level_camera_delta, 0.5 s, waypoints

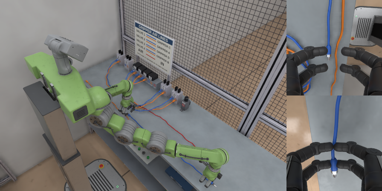R 371 1174 561, -1 100 0, 73 0 68, 0, tips 19 -8 130, 18 7 129, -18 10 128, -18 -12 129. L -106 1160 1072, 0 100 0, -73 0 -68, 22, tips 18 19 131, 18 -19 131, -18 -19 131, -18 19 131. Base. Camera 1217, 0 68 73, 100 -1 0

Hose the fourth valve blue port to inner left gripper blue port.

R500500500500501500500t499519484i500470475m500472479r500530478 L500500500500502500500t500500500i500500500m500499500r500501500 B504481500
